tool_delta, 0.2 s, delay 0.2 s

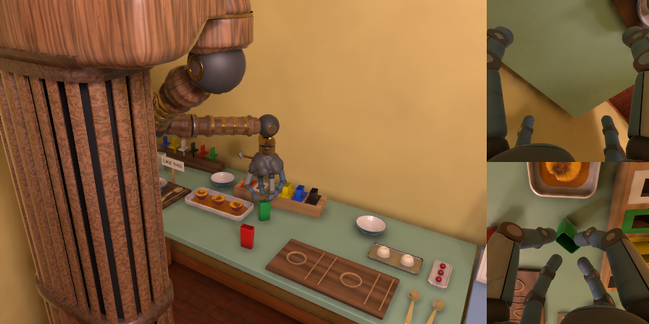R 92 785 1349, 0 100 0, 96 0 29, 55, tips 0 -37 179, 27 0 179, 0 37 179, -27 0 179. L -551 748 1694, 0 100 0, 86 0 -51, 195, tips 0 110 179, 110 0 179, 0 -110 179, -110 0 179. Base. Camera 898, 0 43 90, 100 -1 0

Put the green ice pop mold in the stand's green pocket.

R500500513500500500500t500500500i500500500m500499500r500500500 L500500500500500500500 B500500500
